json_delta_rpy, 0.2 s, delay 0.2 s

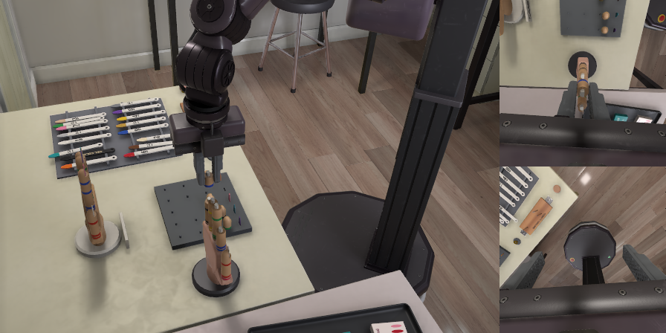R 442 36 1143, 0 0 -100, 0 -100 0, 110. L 217 642 1013, 0 0 -100, -79 -62 0, 15. Base. Camera -82 1253 1626, 26 -71 -66, -93 -37 3

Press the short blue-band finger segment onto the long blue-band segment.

{"left": {"position": {"x": -15.3, "y": 16.7, "z": -2.7}, "rotation": {"roll": 0.4, "pitch": -0.1, "yaw": 1.1}, "grip": 0.00}}
